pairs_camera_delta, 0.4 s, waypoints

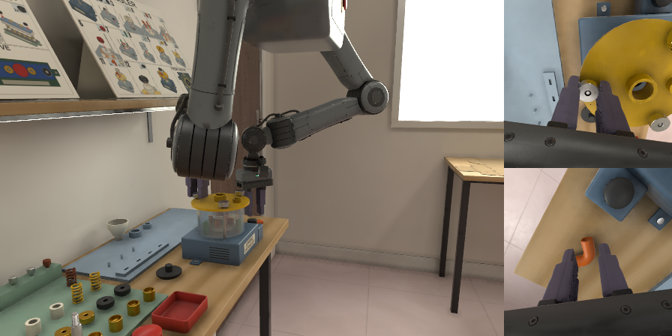R 7 123 1083, 1 98 19, -89 10 -45, 28. L -136 61 940, 1 98 19, 85 9 -52, 23. Base. Camera 383, -1 -98 -19

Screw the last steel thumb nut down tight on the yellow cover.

R: position x=+0 y=+37 z=+7 | L: position x=+0 y=+0 z=+0 rotation rx=+0.3 ry=+27.7 rz=+5.3 grip=-23 | base forward=+0 left=+0 turn_left=+0.0
